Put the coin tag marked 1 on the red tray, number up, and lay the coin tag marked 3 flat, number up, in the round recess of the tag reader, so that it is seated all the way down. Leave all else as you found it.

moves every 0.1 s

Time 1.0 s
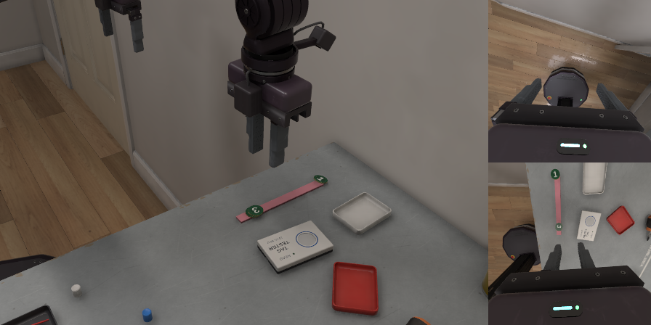C537 R511607405499600500563501423032e451505368 L434619530500600500569500427110e349588511

R528522534500504499500
R529522534500504499500
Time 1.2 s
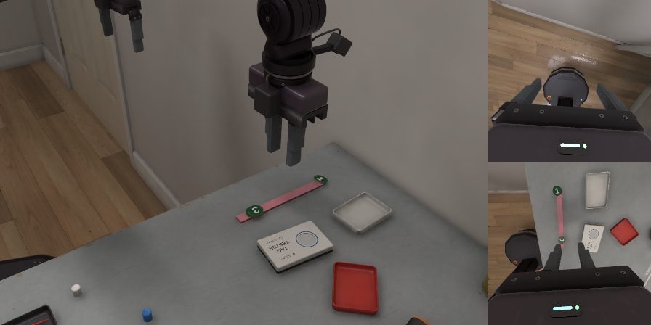C537 R517612412500600500561501421032e458514373 L434619530500600500569500427110e349588511

R529522535500504499500
R528522535499503500500
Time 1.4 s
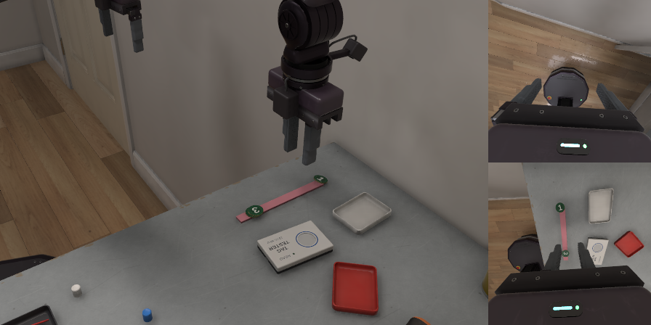C537 R524617420500600501558501419032e463525380 L434619530500600500569500427110e349588511

R527523534499503499500
R524524531500503499500
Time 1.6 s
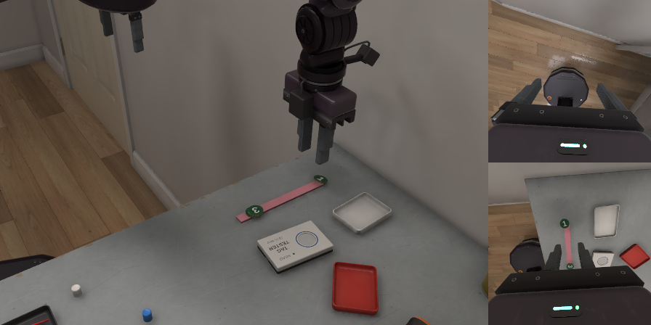C537 R531623427499600500556500417032e468533390 L435619530500600500569500427110e349588511

R521524525500502499500
R514521516
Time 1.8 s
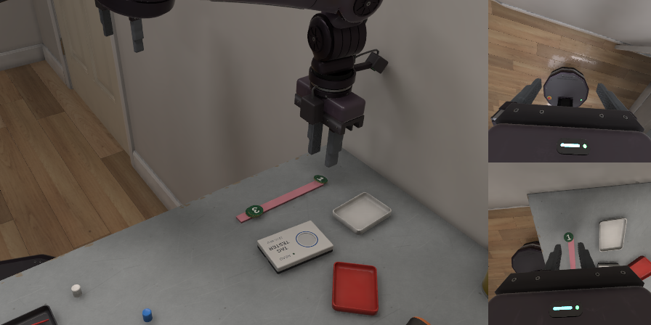C537 R535629433499600500555501417032e471538399 L434619530500600500569500427110e349588511

R506516507
R501509500
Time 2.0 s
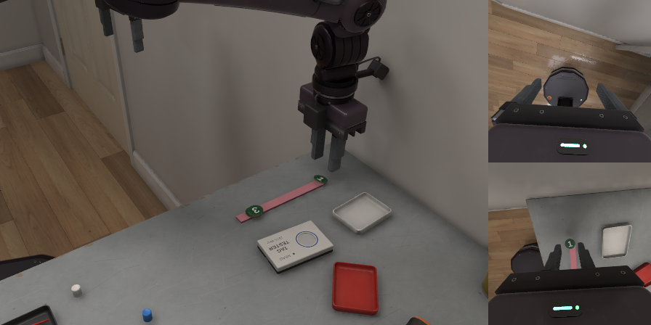C537 R536632434500600500555500417032e472540404 L434619530500600500569500427110e349588511

hold
R498499500
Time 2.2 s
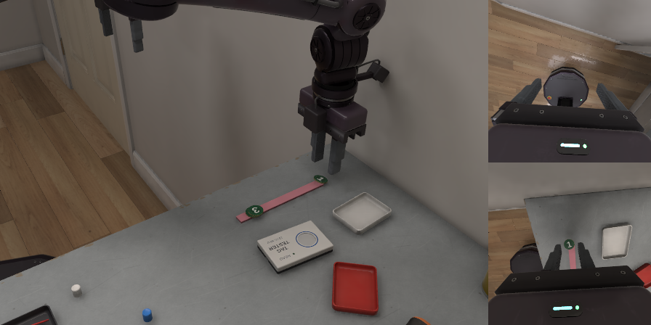C537 R536633433500600500555500417032e472541404 L434619530500600500569500427110e349588511

hold
hold
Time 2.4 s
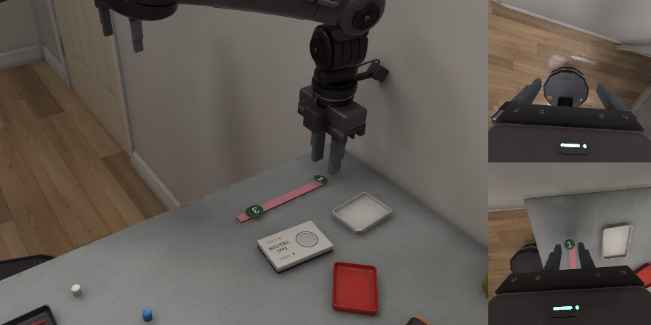C537 R536633433500600500555500417032e472541404 L434619530500600500569500427110e349588511

hold
hold
R497497499
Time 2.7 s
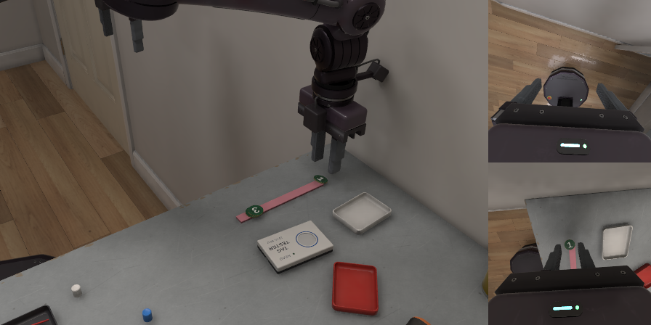C537 R536633433500600500556500417032e472541404 L434619530500600500569500427110e349588511

hold
R497498500
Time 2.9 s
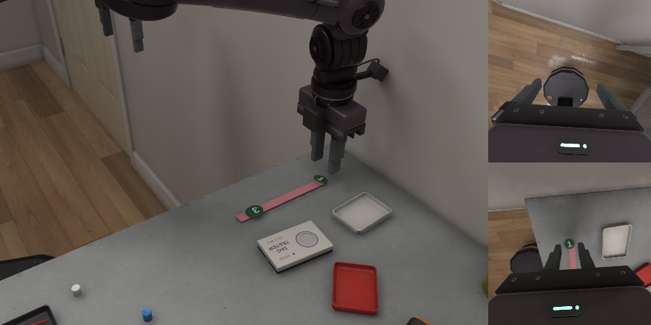C537 R536632433500600500555500417032e472541403 L434619530500600500569500427110e349588511

hold
hold
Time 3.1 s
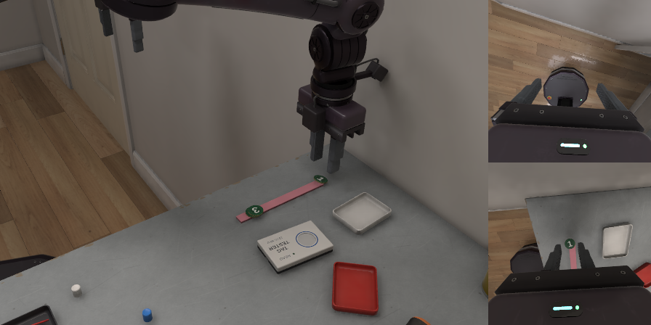C537 R536632433500600500555500417032e472541403 L434619530500600500569500427110e349588511

R499507500501501501500
R499515500503501502500
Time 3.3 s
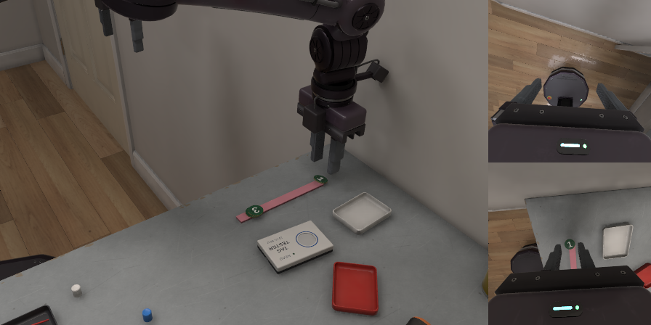C537 R536634433499600501555501416032e472541404 L434619530500600500569500427110e349588511

R499517501
R499514500501500501500
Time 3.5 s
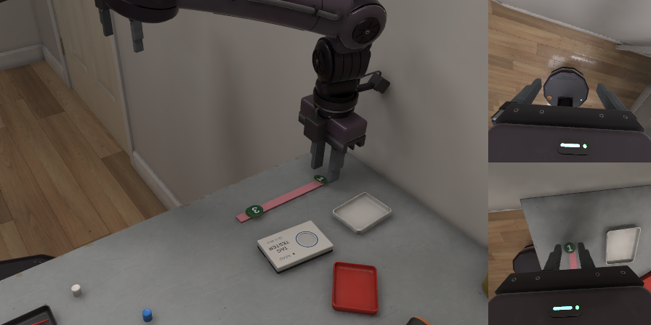C537 R536638433498600503555503416032e473543407 L434619530500600500569500427110e349588511

R498509500501500500500
R497504500
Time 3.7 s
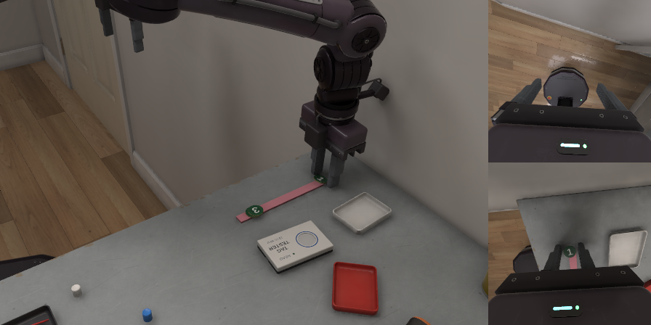C537 R536640434497600504555504416032e473544409 L435619530500600500569500427110e349588511

hold
hold
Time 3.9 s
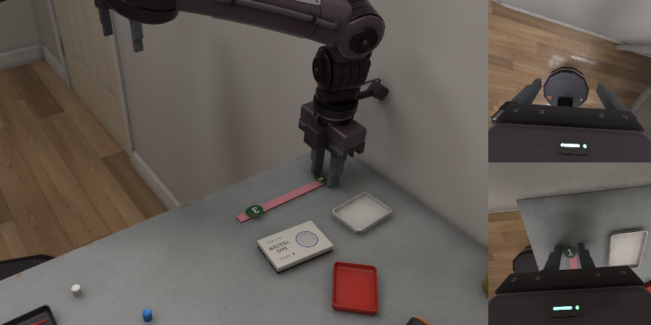C537 R536640434498600504555504416032e473544409 L434619530500600500569500427110e349588511

hold
R497501499500500500497
hold
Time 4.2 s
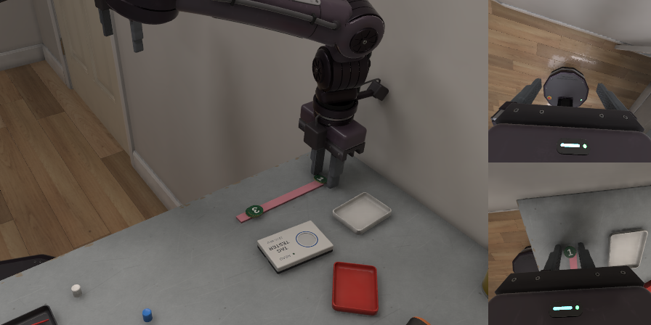C537 R536640434498600504555504416032e473544409 L434619530500600500569500427110e349588511

hold
hold
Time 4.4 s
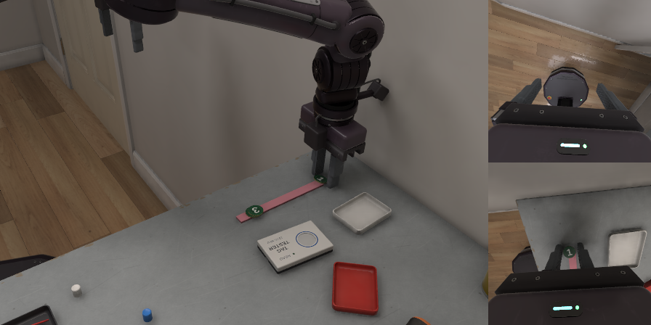C537 R537641433498600503555504416029e472544409 L434619530500600500569500427110e349588511

R496501500500500501497
hold
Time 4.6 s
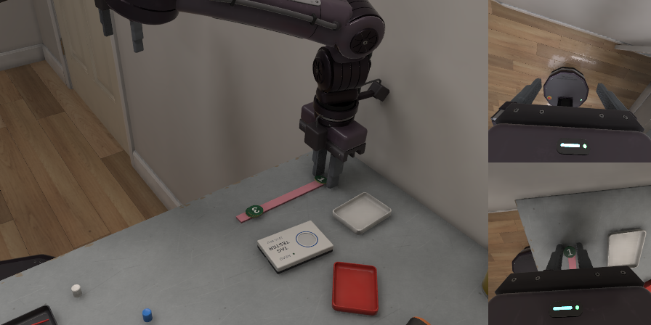C537 R537641433498600503555504416027e473544409 L434619530500600500569500427110e349588511

R496501500500500501497
hold
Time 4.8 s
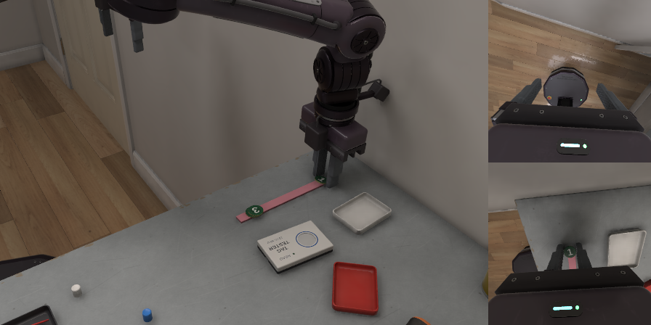C537 R537641433498600503555504416024e473544410 L434619530500600500569500427110e349588511

R496501501501500500497
hold
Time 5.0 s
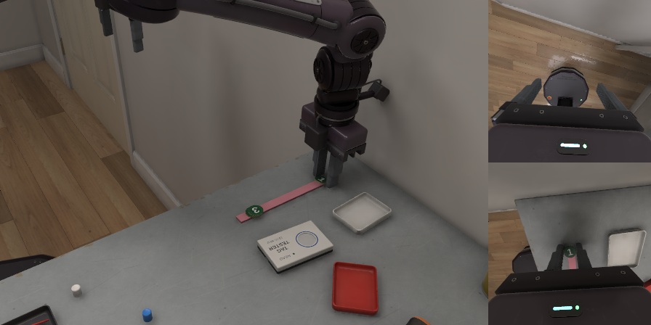C537 R537641433498600503555504416024e473544409 L434619530500600500569500427110e349588511

hold
hold
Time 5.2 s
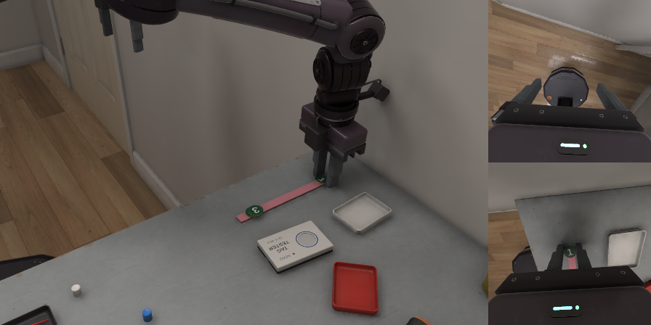C537 R537641433498600504555504416024e473544409 L434619530500600500569500427110e349588511

R496493500
R496485498
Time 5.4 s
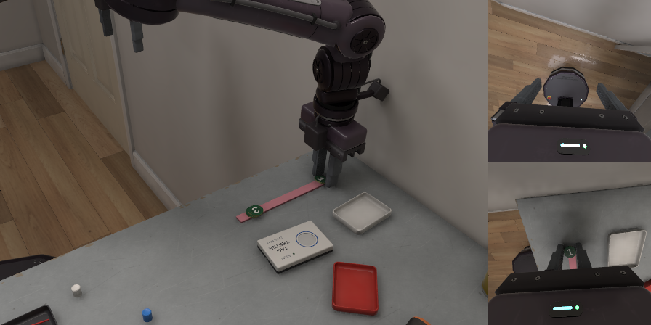C537 R536640433498600503555504416024e472544408 L434619530500600500569500427110e349588511

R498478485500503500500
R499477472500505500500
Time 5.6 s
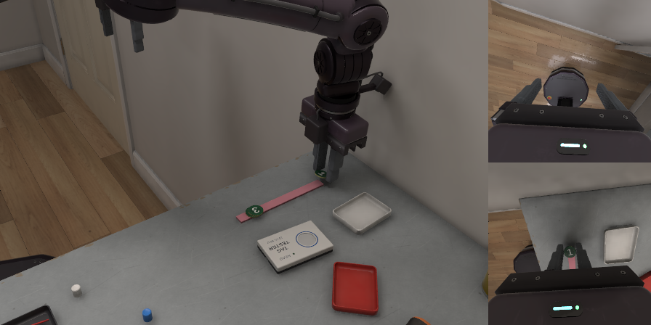C537 R536635431498600503553504415024e472542404 L434619531500600500569500428110e349588511

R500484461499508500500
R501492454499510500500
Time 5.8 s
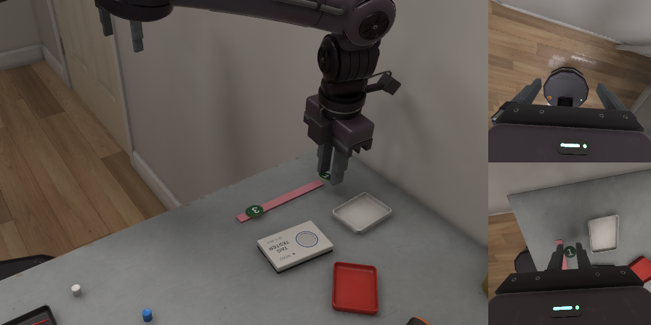C537 R537632422498600503548503412024e471539399 L434619530500600500569500427110e349588511

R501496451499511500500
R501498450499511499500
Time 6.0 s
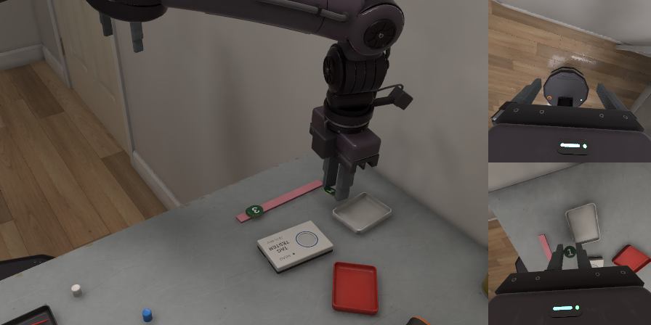C537 R537631411498600502541503409024e470538396 L434619530500600500569500427110e349588511

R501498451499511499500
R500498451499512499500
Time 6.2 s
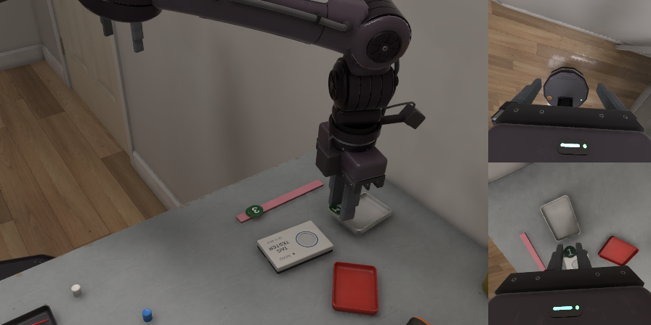C537 R538631400499600502533502406024e469537393 L434619530500600500569500427110e349588511

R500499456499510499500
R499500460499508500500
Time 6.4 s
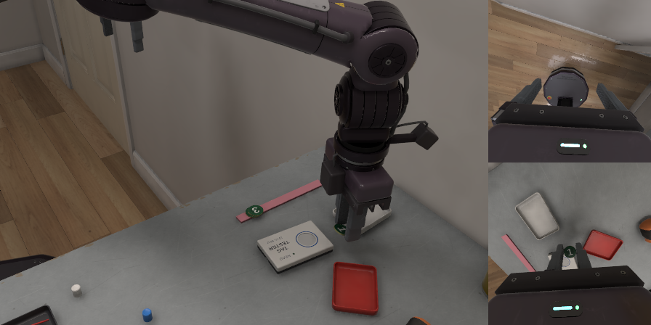C537 R539631390500600501525501403024e469537393 L434619530500600500569500427110e349588511

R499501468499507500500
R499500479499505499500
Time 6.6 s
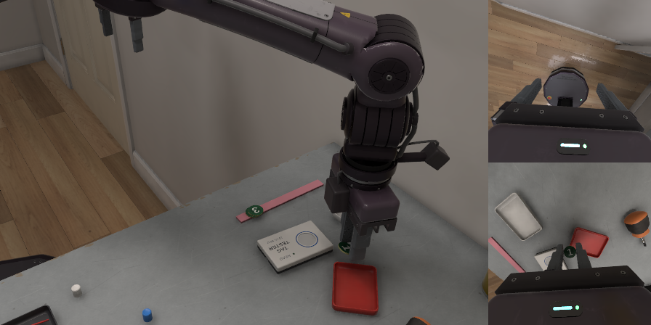C537 R539632382500600501519501402024e472537399 L434619530500600500569500427110e349588511

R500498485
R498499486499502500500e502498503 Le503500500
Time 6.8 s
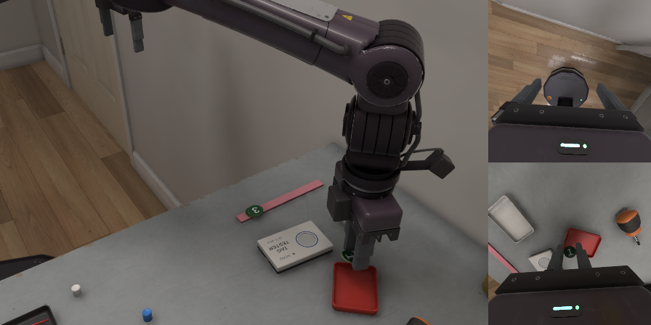C537 R540632379501600500518500402024e473538401 L434619531500600500569500427110e349590511

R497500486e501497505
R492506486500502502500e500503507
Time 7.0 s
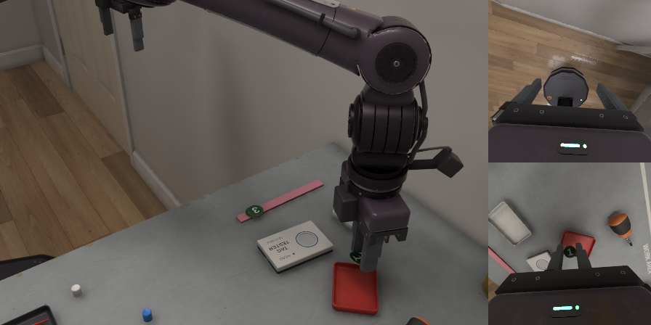C537 R541631376503600499516499401024e473536402 L435618530500600500569500427110e349588511

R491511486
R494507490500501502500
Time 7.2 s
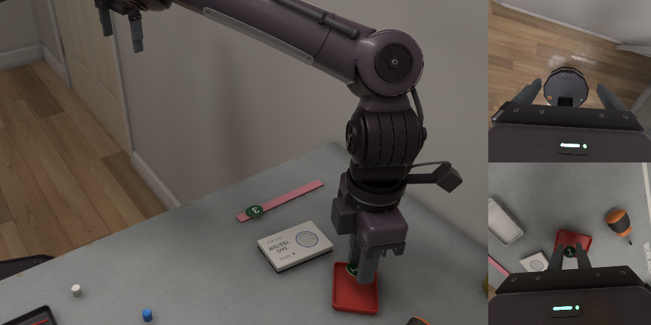C537 R540633373500600500515500401024e473538403 L434619530500600500569500427110e349588511

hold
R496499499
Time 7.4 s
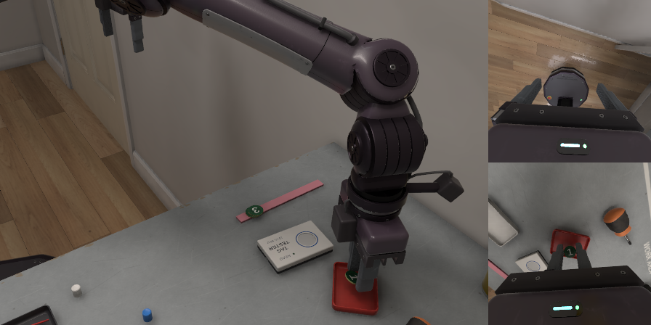C537 R540634372499600500515500401024e473539403 L434619530500600500569500427110e349588511

R496498500500500499500
hold
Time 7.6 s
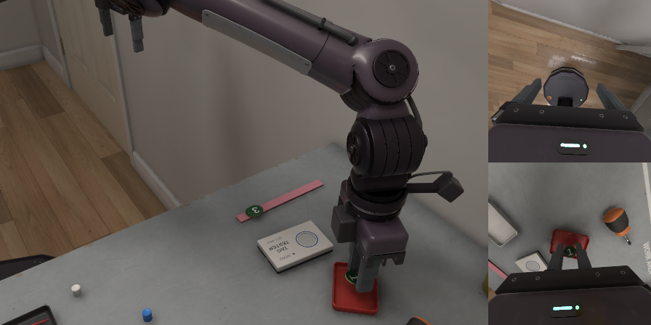C537 R540634372500600500515500401024e472539402 L434619530500600500569500427110e349588511

hold
R496504500
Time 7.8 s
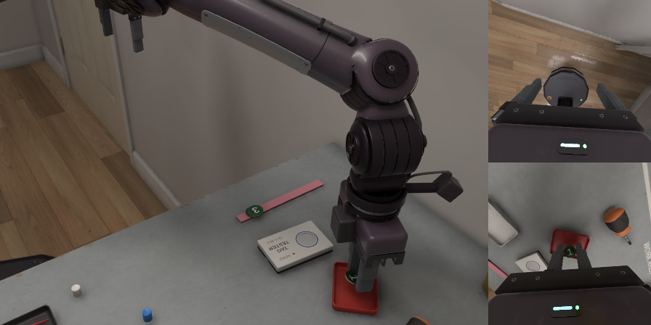C537 R540634372500600500514500401024e472539402 L434619530500600500569500427110e349588511

R495509501
R495510502e498505499
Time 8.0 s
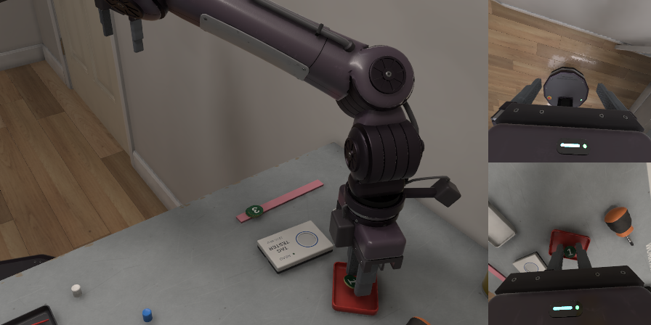C537 R539637372500600500515500401024e472540403 L434619530500600500569500427110e349588511

R496508501e498503498
R496504500e499502499
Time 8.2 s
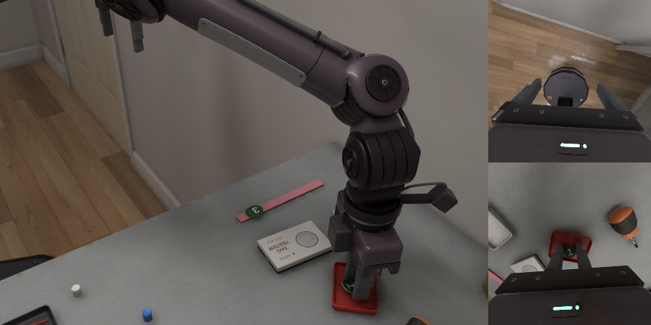C537 R539639372500600500515500401024e472541402 L434619530500600500569500427110e349588511

R497501501500500500507e500501500
hold
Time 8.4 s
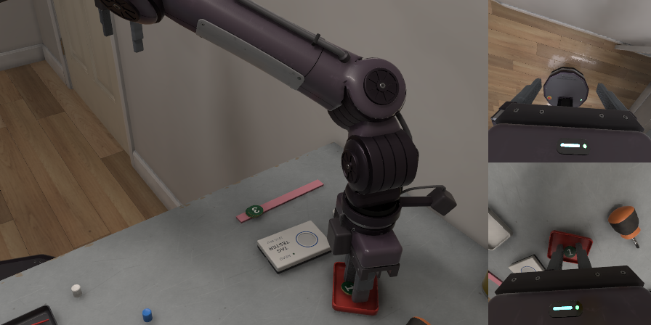C537 R539640372500600500514500401024e472540401 L434619530500600500569500427110e349588511

hold
hold
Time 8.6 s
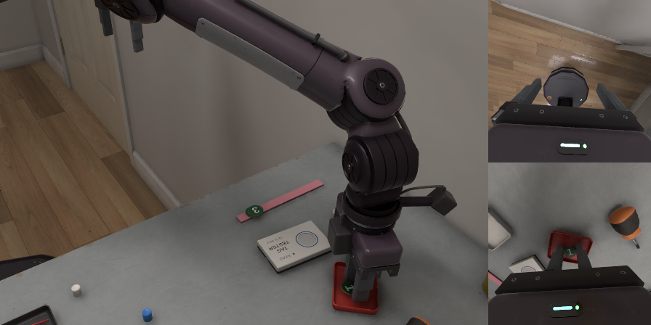C537 R539640372500600500515500401031e472540401 L434619530500600500569500427110e349588511

hold
hold
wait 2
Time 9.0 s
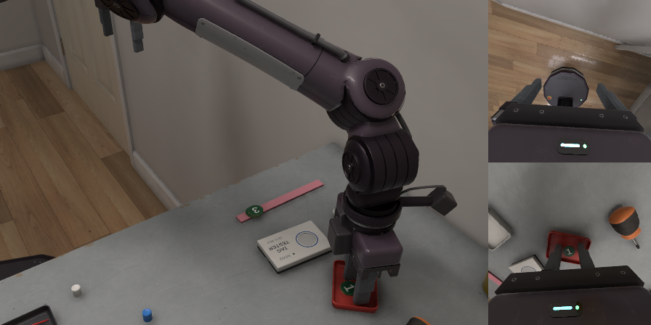C537 R539640372500600500515500401031e472540401 L434619530500600500569500427110e349588511

R497491501
R494484502500501500500
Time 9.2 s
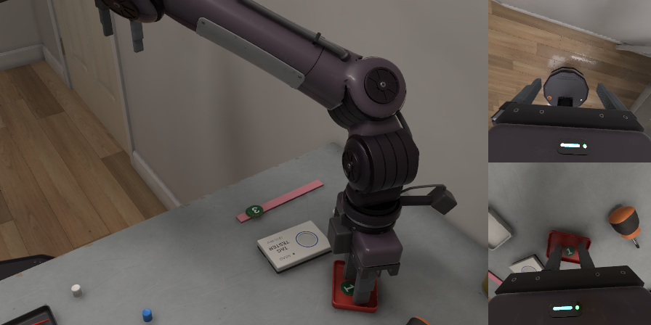C537 R539639372500600500515500401031e472539401 L434619530500600500569500427110e349588511

R486480510500504501500
R478479521500507503500
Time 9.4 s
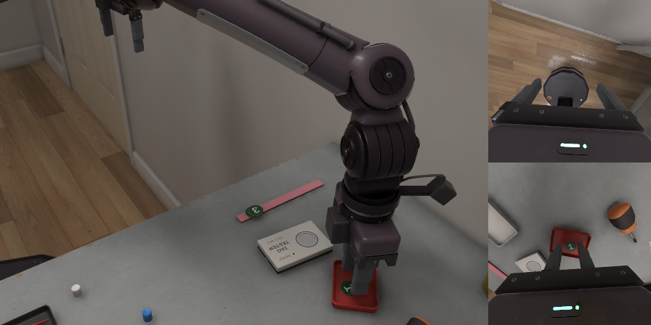C537 R537635374499600500512500401031e471533394 L435619530500600500569500427110e349588511

R472483530500509504500
R467491537501511505500
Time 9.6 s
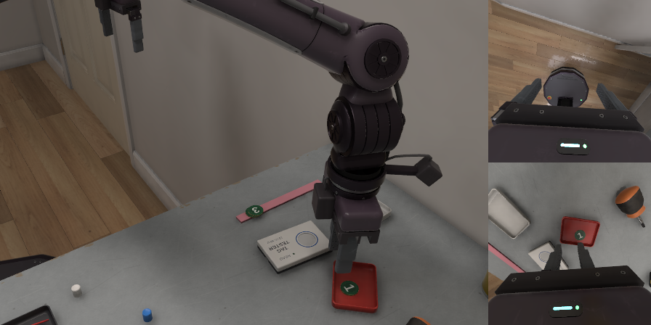C537 R534632379497600500507500400031e467527385 L434619530500600500569500427110e349588511

R466496540501513506500
R466499540501514506500
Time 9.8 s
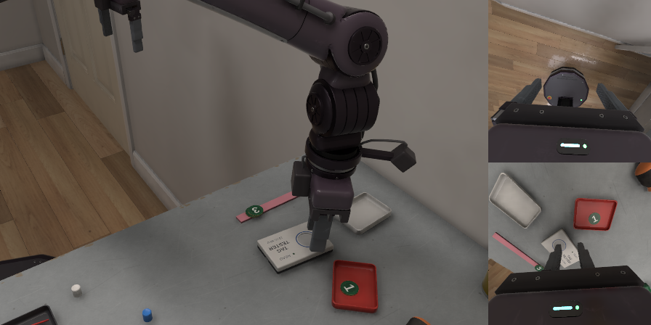C537 R525630389492600501495500400031e465524381 L434619530500600500569500428110e349588511

R466500539501514506500
R466500538501513506500
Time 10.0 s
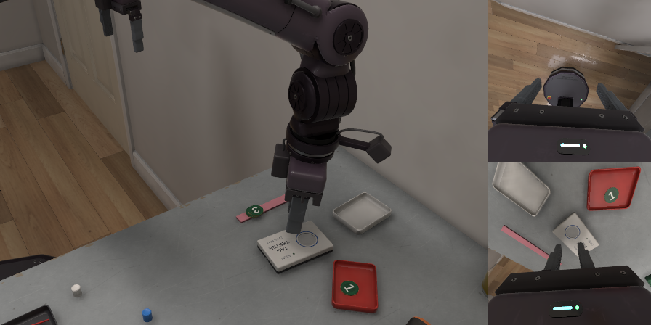C537 R518630398488599502484500401031e464523380 L434619530500600500569500428110e349588511

R470500534501511505500
R475501528501508503500
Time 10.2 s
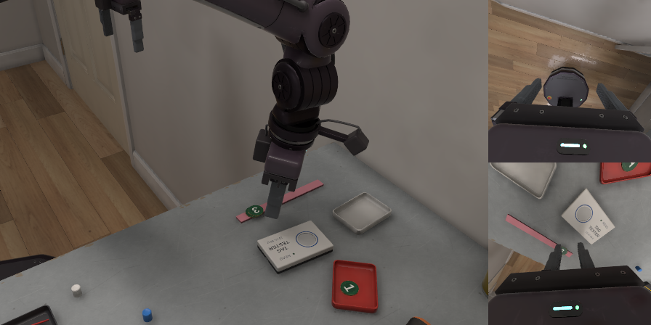C537 R511630406485599504475500403031e463523379 L434619530500600500569500427110e349588511

R482503519500504502500
R489504511
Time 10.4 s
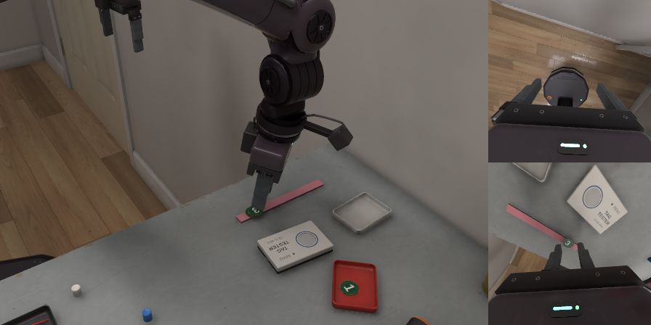C537 R507631411484599504472500404031e463523379 L434619530500600500569500427110e349588511

R495503505
hold
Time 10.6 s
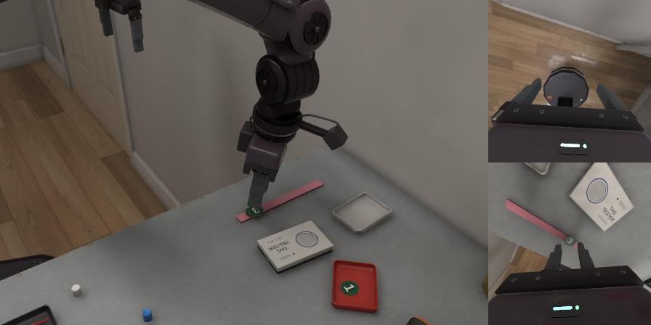C537 R506632412483599504472499404031e463523379 L434619530500600500569500427110e349588511

R498499500
hold
R498500500
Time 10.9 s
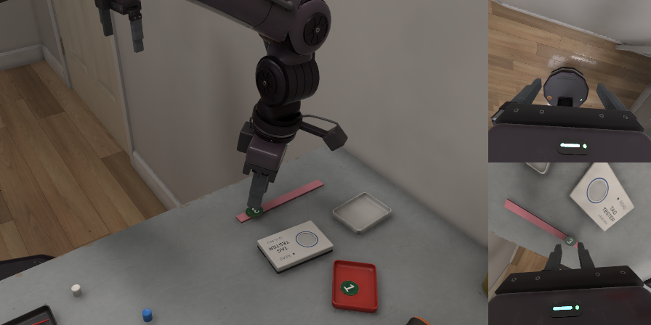C537 R506632412483598504472500404031e463523379 L434619530500600500569500427110e349588511

R499507499500501500500
R499513499
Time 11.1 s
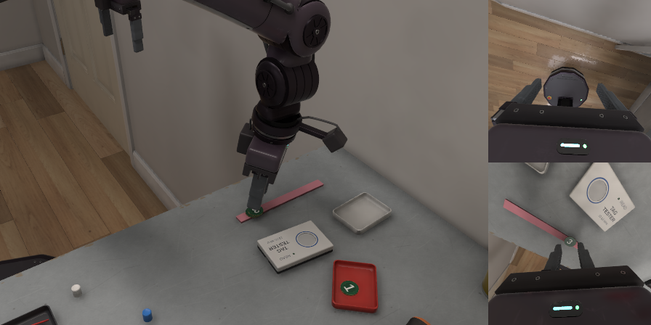C537 R506634412483598504471499404031e463523379 L434619530500600500569500427110e349588511

R499515500
R500513499e505505508
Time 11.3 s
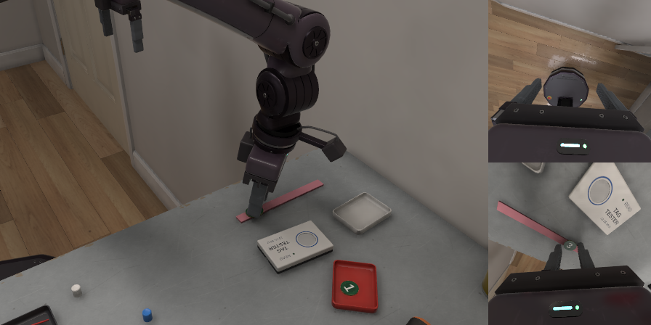C537 R506637412483598505471499404031e464525381 L434619530500600500569500427110e349588511

R499509500e504502507
R499503500
